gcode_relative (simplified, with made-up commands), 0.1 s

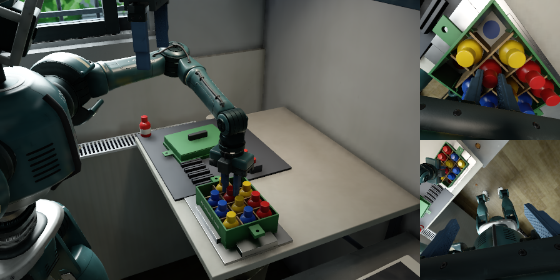R 351 -25 1410, 0 0 -100, 0 -100 0, 110. L 466 228 949, 0 0 -100, 90 -43 0, 23. Base. Camera 529 -637 1597, -12 86 -49, 99 13 -1

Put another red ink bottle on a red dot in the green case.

T2 G91 G1 X0.0 Y0.0 Z0.0 A0.0 B0.0 C0.0 S35.6
